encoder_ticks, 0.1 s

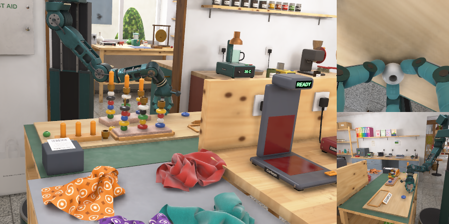R joints -83 38 68 25 -75 141, 104 553 28, 0 0 -100, 53 -85 0, 25, tips 0 -21 152, 18 10 152, -17 10 152. Torso joints 695. Base. Camera 1950 678 525, -97 -5 -26, -7 100 6
1105,2476,2826,2332,1198,3651,25,0,-21,152,18,10,152,-17,10,152,695,0,0,2048

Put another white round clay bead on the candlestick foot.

1105,2477,2828,2332,1196,3652,10,0,-11,147,4,2,144,-2,2,144,695,0,0,2048
